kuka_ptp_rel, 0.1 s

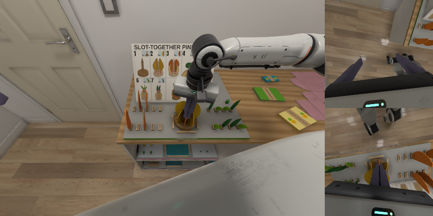R joints 94 54 -94 125 -88 88 -73, 364 -202 140, 0 0 -100, 58 81 0, 2. L joints -27 130 37 94 125 -91 26, 435 357 330, 0 0 -100, 0 -100 0, 128. Torso joints 368. Base. Head -18 52. Camera 141 -23 530, 58 -19 -79, -31 -95 0

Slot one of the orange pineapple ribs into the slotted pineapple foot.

R: PTP_REL {A1 -0.04, A2 -0.01, A3 -0.02, A4 -0.02, A5 -0.07, A6 -0.05, A7 0.00}
R: GRIP(11.9)
